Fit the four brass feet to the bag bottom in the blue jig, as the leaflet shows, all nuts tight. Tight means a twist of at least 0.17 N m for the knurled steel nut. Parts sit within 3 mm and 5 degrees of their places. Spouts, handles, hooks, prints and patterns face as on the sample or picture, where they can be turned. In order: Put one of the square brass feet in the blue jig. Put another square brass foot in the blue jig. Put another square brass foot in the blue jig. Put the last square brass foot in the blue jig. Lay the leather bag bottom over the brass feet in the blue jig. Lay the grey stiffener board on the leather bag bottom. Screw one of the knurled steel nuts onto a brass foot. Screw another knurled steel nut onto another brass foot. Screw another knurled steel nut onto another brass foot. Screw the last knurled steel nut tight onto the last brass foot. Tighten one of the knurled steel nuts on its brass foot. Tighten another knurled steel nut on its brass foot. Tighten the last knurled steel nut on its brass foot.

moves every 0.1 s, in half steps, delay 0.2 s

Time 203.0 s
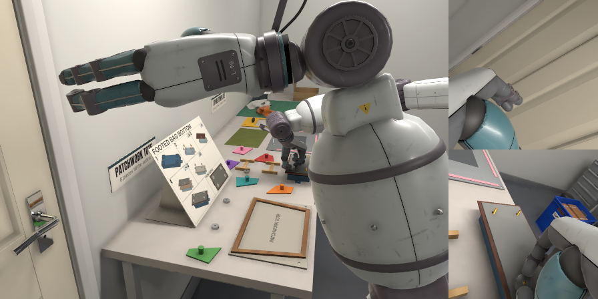C522 R573648566501600502587498549008t523537633i527575635m509556579e658566547 L468513354428510569566481572119t521514652i530370654m506370654e571607314

Rt502506499i501496498
Rt500502499i500498499
R497504501t500499500i500501500
R499504502498492499500
R499504502498476499500t500498500i500501500
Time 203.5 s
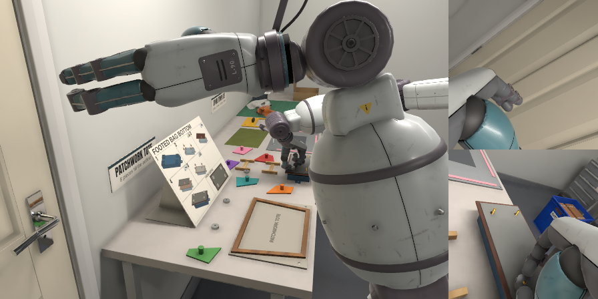C522 R573648566501600502587498549008t523537633i527575635m509556579e657566547 L468513354428509569566481572119t521514652i530370654m506370654e571607314

R501502503498440499500i500501500e540476518
R501500503498406499500t500496500i499503500
R501496503498386499500t500495501i499505500
R502498501497382501500i500503500e602462531
R501498503497380501500t501500500i500503500m500499505
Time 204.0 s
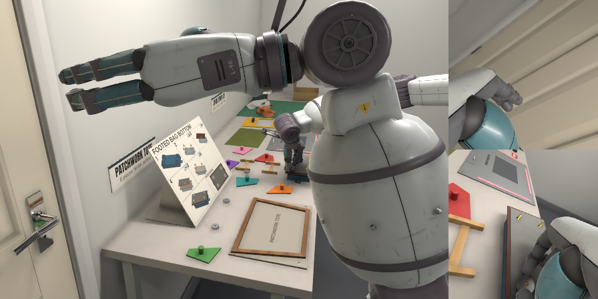C522 R573648567502600502553498585014t523533632i526578635m509556579e664562550 L468513355428509569566481572119t521514652i530370654m506370654e571607314

R499498502497382501500t501503500m500500507
R499498502497384501500m500500507e604462515
R499498502497386501500m500500507
R499498502497400503500m500499506
R497498501497416503500m500499505
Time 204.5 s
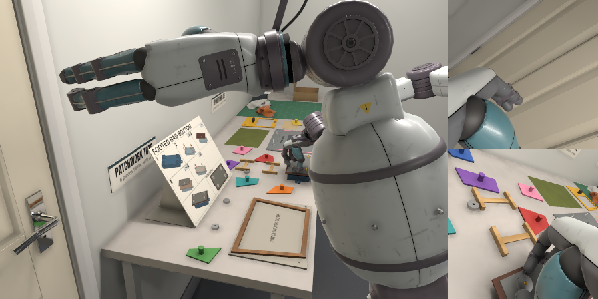C522 R573648567503600501453500588015t524533633i526582635m509555586e690554556 L468513355428509569566481572119t521514652i530370654m506370654e571607314

R497500501497424503500e534482501
R497498501497432503500
R497496501497444503500
R498500499497450501500
R497498501497452501500
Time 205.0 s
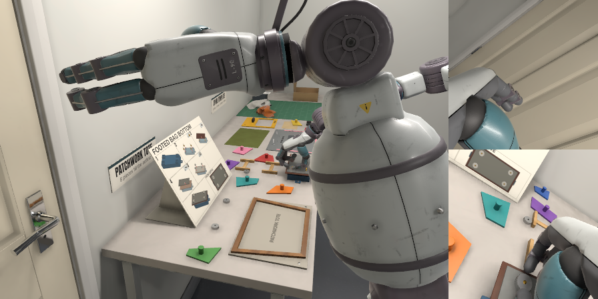C522 R572648567502600501407502536014t524534633i526582635m509554592e702548556 L468513354428509569566481572119t521514652i530370654m506370654e571607314

R497498501497452501500e491494501
R497498501497452501500
R496498500497452501500
R498500499498452499500
R498500499498450499500e470508499
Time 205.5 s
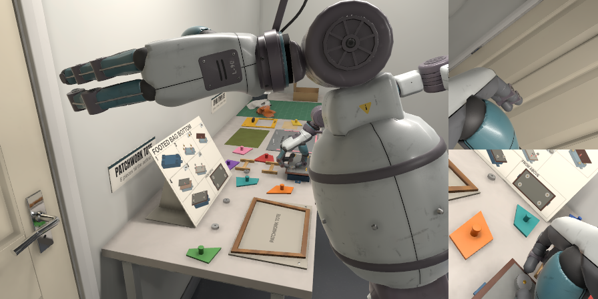C522 R572648567502600501400502493014t524534633i526582635m509554592e700548556 L468513354428509569566481572119t521514652i530370654m506370654e571607314

R498500499500448500500
R496500499500438500500
R499502497499426497500
R497500497499416497500
R497502497499402497500e397526483
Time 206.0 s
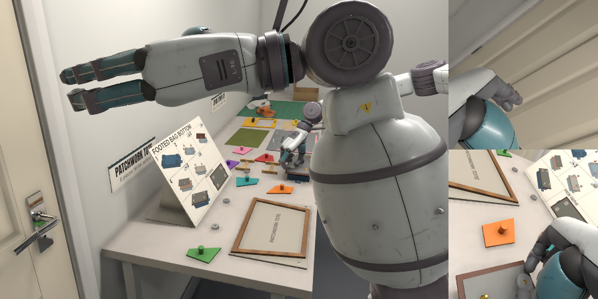C522 R572648566501600501416501446014t524534633i526582635m509554592e693551556 L468513354428509569566481572119t521514652i530370654m506370654e571607314

R499502497499390497500
R497500497501384498500e362520469
R500502496501382496500
R499500497502382494500
R503500499504382495500e395500461
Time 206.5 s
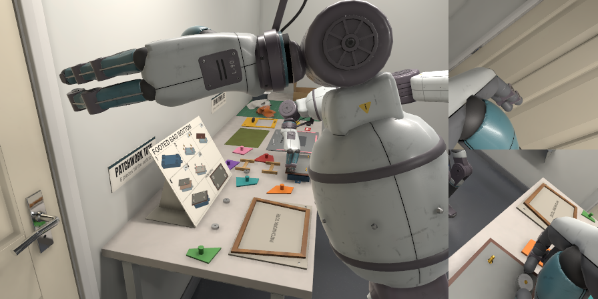C522 R572648566499600500494500400014t524534633i526582635m509554592e667558551 L468513355428510569566481572119t521514652i530370654m506370654e571607314

R503500499504382495500
R502498501504392495500e444484478
R502500501504432495500
hold
R503500503503496497500
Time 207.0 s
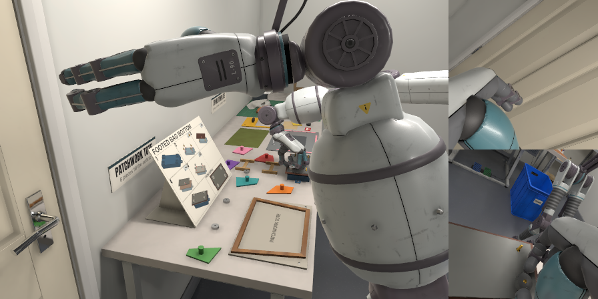C522 R572648565500600499580500441014t524534633i526582635m509554592e645558543 L468513354428510569566481572119t521514652i530370654m506370654e571607314

hold
Rt500502500i500498500
Rt500505500i500495500
hold
R501500498i500495500
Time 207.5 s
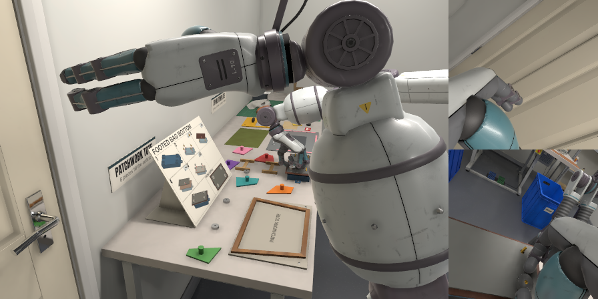C522 R572648566501600501583499444013t524535633i526581635m509554592e644557543 L468513355428509569566481572119t521514652i530370654m506370654e571607314

R501500498501504498500t500498499i500499499
R500502500500512500500t501501498i501497498m500500498
R500502500500526500500t501505497i501495497m500499496
R499502502502564501500t501506498
R497502503502598501500i501495499m500500496e541508516
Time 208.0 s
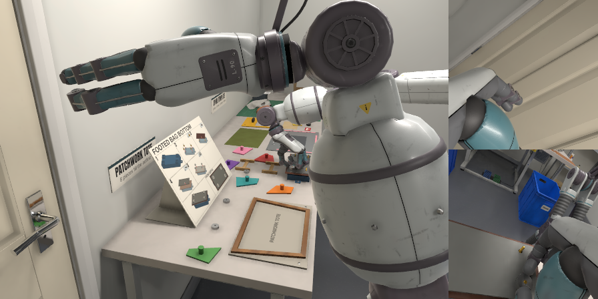C522 R572648566502600501580499439009t524536632i527577634m509554591e643558543 L468513354428509569566481572119t521514652i530370654m506370654e571607314

R498502506499614502500t501505499m500500496
R500502506499618504500t501506498m500500496e595498537
R502504507499620504500t500507498i500495499m500500496
R502504507500620504500t501507498m500500496
R502504507500618504500e637476535
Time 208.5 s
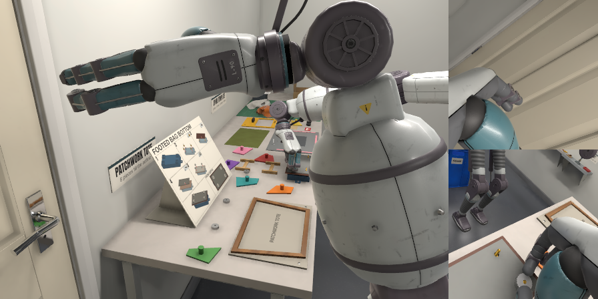C522 R571648566503600502503502400007t524538632i527576634m509554584e656559548 L468513354428509569566481572119t521514652i530370654m506370654e571607314

R502504505500614504500m500501497
R502504505499600504500
R503504503500584506500
R503504503500574504500i501494498m500501499
R503504503501564503500
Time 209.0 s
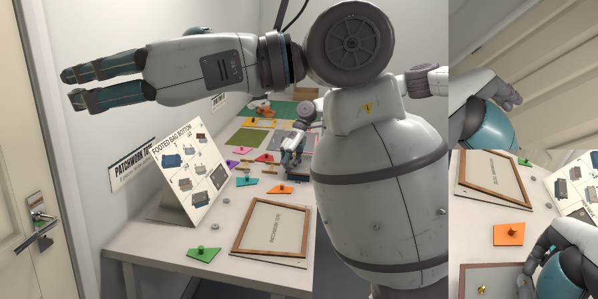C522 R572648567504600500418503442007t524538633i527576635m509555580e686553555 L469513354428509569566481572119t521514652i530370654m506370654e572607314

R503504503501554503500e531476504
R502504501501548503500
R502504501501546503500
R502504501502546501500
R504504501502546501500
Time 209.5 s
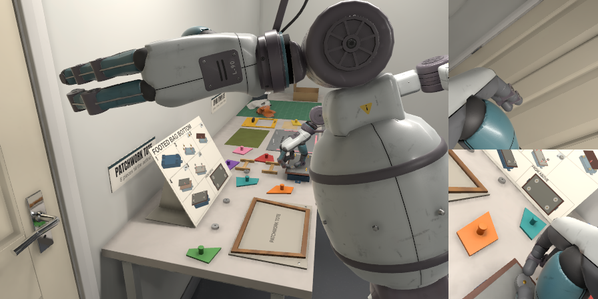C522 R572648567502600500400502491008t524538633i527576635m509556579e698548556 L468513354428509569566481572119t521514652i530370654m506370654e571607314

R502504501502546501500
R502504501502548501500
R502504501502548501500
R502504501502548501500
R502504501502558501500
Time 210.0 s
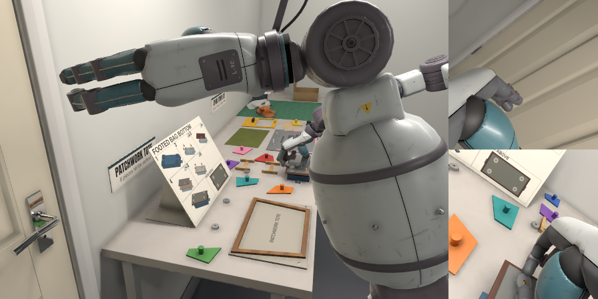C522 R572648567502600500406502533008t524538633i527576635m509556579e701547557 L468513354428509569566481572119t521514652i530370654m506370654e571607314

R502504501503570499500
R502504501503578499500
R502504501503594499500
R503506499503608499500e414522494
R503506499503616499500
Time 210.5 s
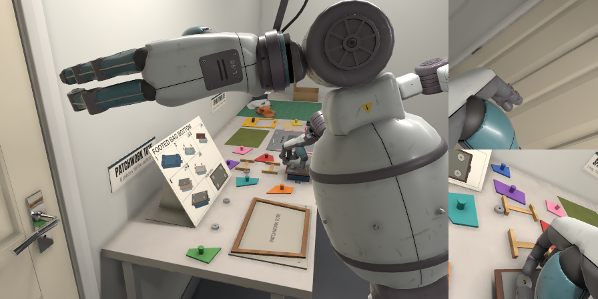C522 R573648567501600500441501580008t524538633i527575635m509556579e697549556 L469513354428509569566481572119t521514652i530370654m506370654e571607314

R501504498503618497500
R501504498503620497500
R501506498503620497500e389536471
R499506497501618496500
R499504497500612496500
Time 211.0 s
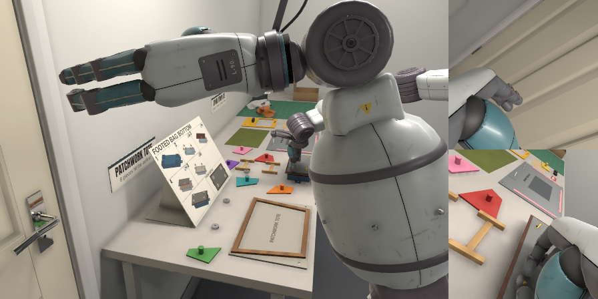C522 R573648567499600501540500592008t523537633i527575635m509556579e674557553 L468513354428509569566481572119t521514652i530370654m506370654e571607314

R499504497500576496500
hold
R502504501501506498500
hold
hold
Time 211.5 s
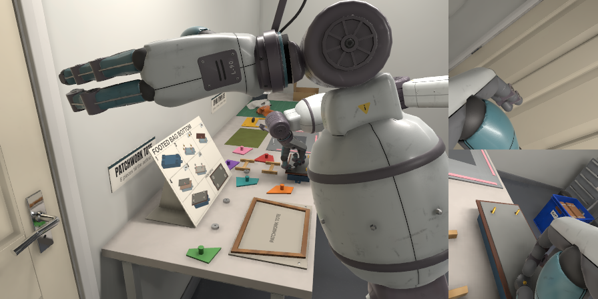C522 R573648566501600501587499549008t523537633i527575635m509556579e657564547 L468513354428509569566481572119t521514652i530370654m506370654e571607314

R499504502t502506498i501496498
Rt501502499i500498499
R499504504501490498500t500499500i500501500e502492501
R499504504499476497500
R500502504498440499500t500499500i500501500
R502502505498404499500t500498500i500501500e571470528
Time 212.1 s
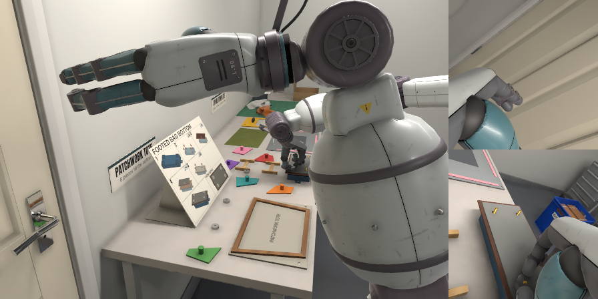C522 R573648566501600502585498553009t523537632i527576635m509556579e657563547 L468513354428509569566481572119t521514652i530370654m506370654e571607314

R503498503500384500500t500496500i500503500
R501498503500380500500t500495500i499504500
R501498503497380501500e610464526
R499498502497380501500t500500501i499503500m500499506
R499496502497382501500t501502501m500498509
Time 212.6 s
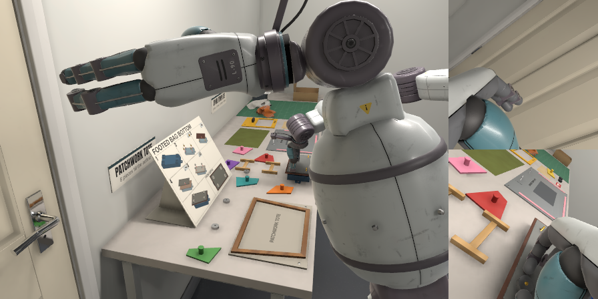C522 R573648567502600501513498599016t523532632i526580635m509556579e674557553 L469513354428509569567481572119t521514652i530370654m506370654e571607314

R500500500499386502500m500498509
R499498502499402504500m500500507e573472505
R499498502497418503500t500501500m500501505
R497496501497428503500
R497498501497434503500e519484501
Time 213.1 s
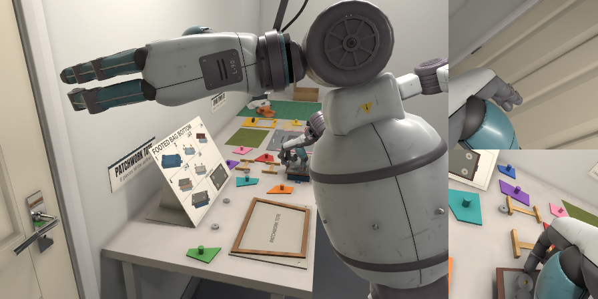C522 R573648567503600502426501567015t524533633i526582635m509554590e697549556 L469513354428509569566481572119t521514652i530370654m506370654e571607314

R499500504497444501500
R497498501497450501500
R498500499497452501500
R497498501497452501500
R497498501498452499500
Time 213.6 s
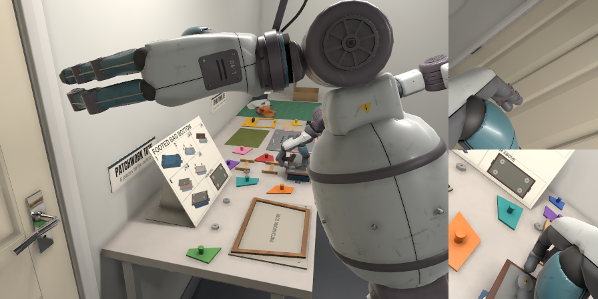C522 R572648567502600501402502520015t524533633i526582635m509554592e701546557 L468513354428509569566481572119t521514652i530370654m506370654e571607314

R497498501500452500500
R498500499500452500500
R498500499498452499500e477528498
R497500497498450499500
R499504497498440499500e464538494
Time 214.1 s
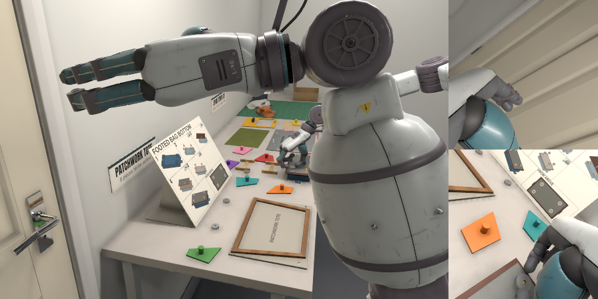C522 R572648567502600501403502477015t524533633i526582635m509554592e698548557 L468513354428509569566481572119t521514652i530370654m506370654e571607314

R498502499498428499500
R499502497498418499500
R497500497501404498500
R499504497501390496500e377530475
R499502497500386496500
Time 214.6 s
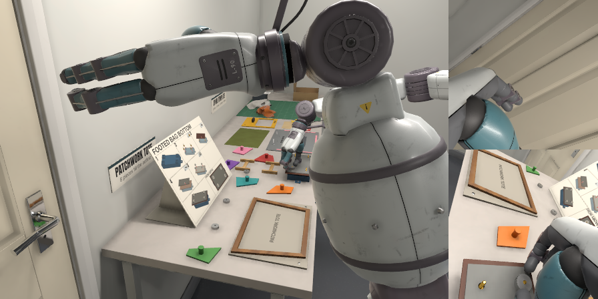C522 R572648566501600500435501424015t524533633i526582635m509554592e687557555 L468513355428509569566481572119t521514652i530370654m506370654e571607314

R499500497500388496500e366508464
R501502496502388494500
R501498498504386495500e391494461
R501498498502412494500
R499496502502456494500
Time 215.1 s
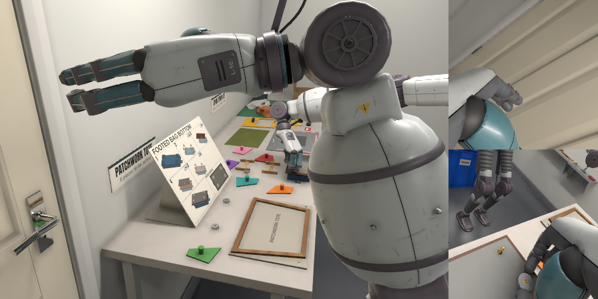C522 R572649566500600500530500405015t524533633i526582635m509554592e657562548 L468513355428510569566481572119t521514652i530370654m506370654e571607314

R503500503504488495500
R501500503
hold
Rt500504500i500497500
Rt500505500i501495500
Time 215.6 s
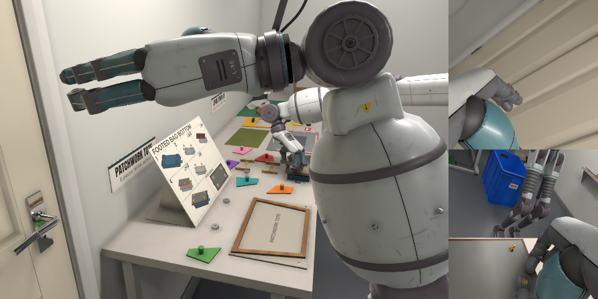C522 R572648566502600501556500417015t524533633i526582635m509554592e647561544 L468513355428509569566481572119t521514652i530370654m506370654e572607314

hold
R500500500500502500500t500499500i501496501
R500500500500508500500t500497500i500496501
R500500500500516500500t500502498i500497498
R499500502500542500500t501511495i501491494m500500497
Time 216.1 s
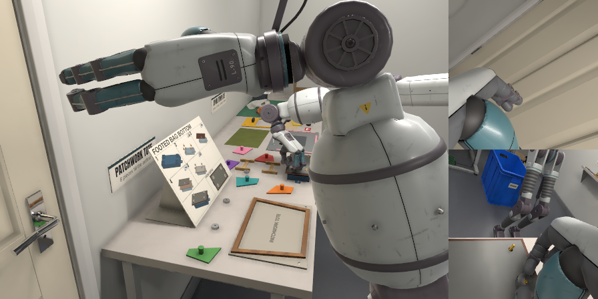C522 R572648566502600501556500417009t524536634i527577636m509554592e647561543 L468513354428509569566481572119t521514652i530370654m506370654e572607314

R499502504501576503500t502517492i503485491m500499496e558498527
R500502504501600503500t502517493i503484492m500500496
R500502504499608502500t502519492i504482491m500500496
R500502506499608504500m500500496e617486535
R502502507500608504500m500500496
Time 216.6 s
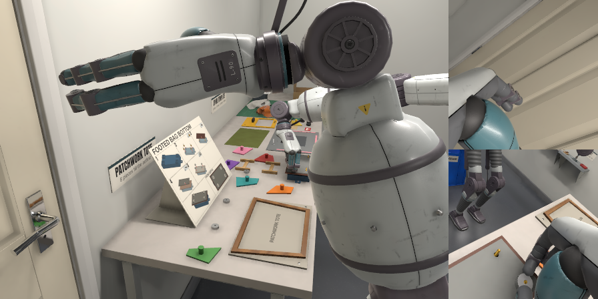C522 R571648566503600502501502400007t524538632i527576635m509554588e658561548 L468513354428509569566481572119t521514652i530370654m506370654e571607314

R505504504500606504500i499482490m500500496
R505504504499600504500
R506504502499590504500t503519491m500500496e590466512
R504504501500576504500
R504504501501564503500
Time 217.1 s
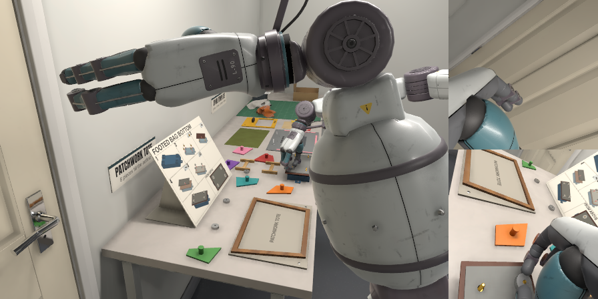C522 R571648567503600500420503440006t525538633i528576635m509554582e686556555 L469513354428509569567481572119t521514652i530370654m506370654e571607314

R504504501501558503500m500502499
R502504501501554503500
R502504501501550503500
R502504501502548501500
R502504501502548501500
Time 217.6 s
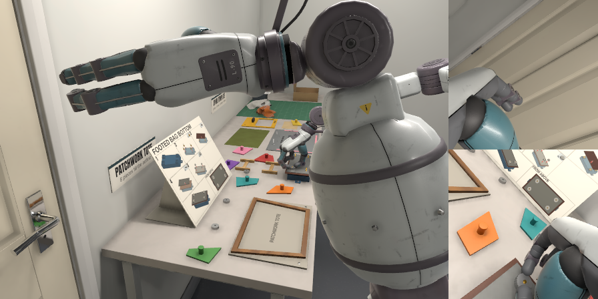C522 R572649567502600500400502491007t525538633i528576635m509556579e699550556 L468513354428509569566481572119t521514652i530370654m506370654e571607314

R502504501502550501500
R502504501500554500500e512512498
R502504501500556500500e508526497
R502504501502560501500e501534496
R502504501504564501500
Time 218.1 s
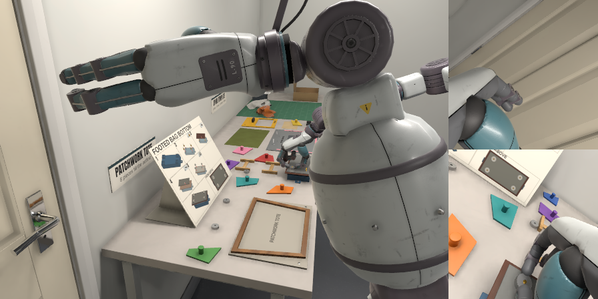C522 R572649567502600500407502536007t524538633i528576635m509556579e702550556 L468513354428509569566481572119t521514652i530370654m506370654e571607314

R502504501502564501500
R502504501503558499500
R502504501503548499500
R501504503503530499500
R501504503
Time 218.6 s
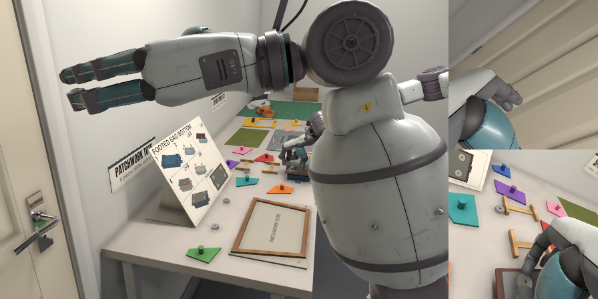C522 R573648567501600500437500578007t523538633i528576636m509556579e700556556 L468513354428509569566481572119t521514652i530370654m506370654e571607314

hold
hold
R501504503500518500500
R501504503500536500500
R501504503501540498500
R501504503501536498500t506519491
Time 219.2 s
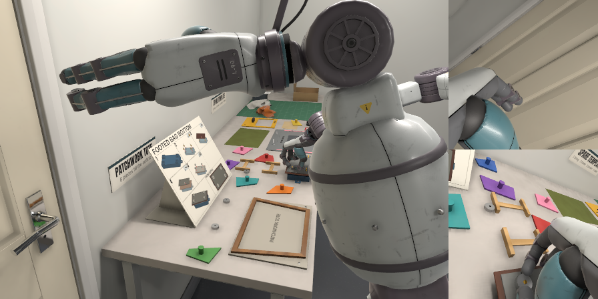C522 R573648567501600501447500585007t523538633i528576636m509556579e697558555 L469513354428509569566481572119t521514652i530370654m506370654e571607314

R502504501501534498500
R502504501501532498500
R501504503501520498500
hold
hold
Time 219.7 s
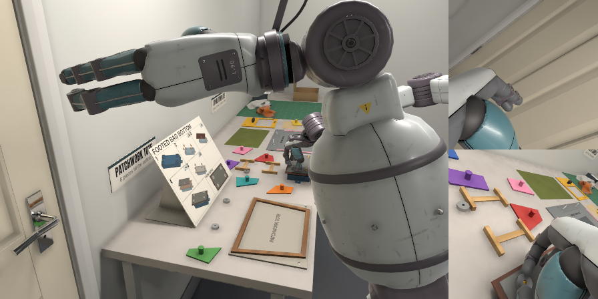C522 R573648567501600501476500597008t523538633i528576636m509556579e690562554 L468513354428509569566481572119t521514652i530370654m506370654e571607314

R501504503t505515494i501485493
Rt502505498i500495498
Rt500499500i500501500
hold
R502504501500502500500t500499500i500502500
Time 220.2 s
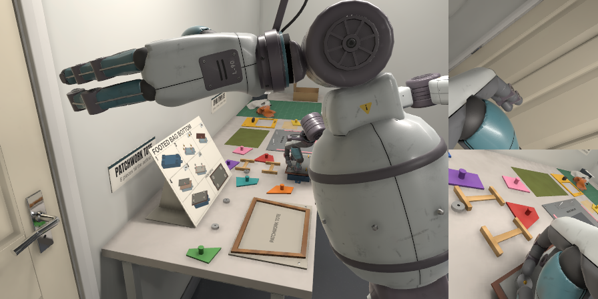C522 R573648567501600501478500598008t522538633i528576636m509556579e689563554 L468513354428509569566481572119t521514652i530370654m506370654e571607314

Rt500499500i500502500
Rt500496500i500503500
R499502502t501492501i499507500m500499504
Rt501492501i498507500m500498508
Rt502497500m500498509
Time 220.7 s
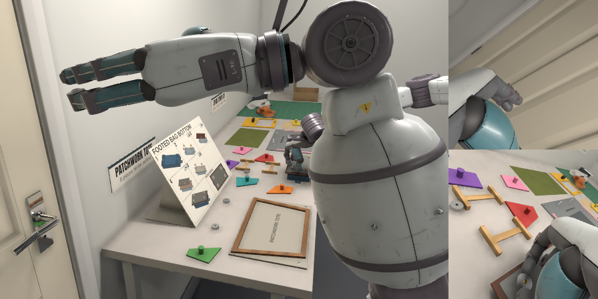C522 R573649567501600501479500598013t522534633i528579636m509556579e689563554 L468513355428509569566481572119t521514652i530370654m506370654e571607314

Rt501501500m500500507
Ri499501500m500500505
R500496500m500500504
R498484499
R495470496
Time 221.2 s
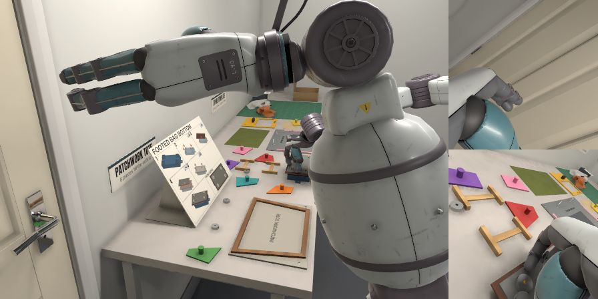C522 R573649567501600501479500598020t524530633i526586636m509554591e689563554 L468513354428509569566481572119t521514652i530370654m506370654e571607314

R479470483500502500500
R454480469500506500500
R425492449500508500500
R405496435501510498500e396536474
R395498429501514498500e380536466
